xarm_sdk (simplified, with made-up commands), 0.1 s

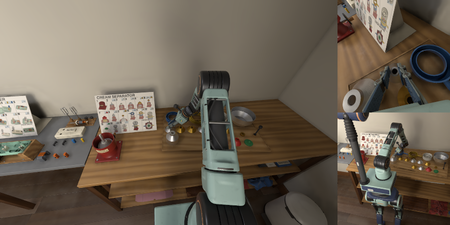R 628 51 59, 22 55 -81, 93 -38 -1, 27. Base. Camera 3 126 760, 74 -8 -67, -11 -99 0
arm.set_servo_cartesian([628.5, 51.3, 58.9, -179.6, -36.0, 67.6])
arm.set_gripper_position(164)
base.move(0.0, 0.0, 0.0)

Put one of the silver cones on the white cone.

arm.set_servo_cartesian([626.9, 55.4, 84.9, -179.7, -36.0, 67.6])
arm.set_gripper_position(129)
base.move(-0.2, -0.1, 0.0)
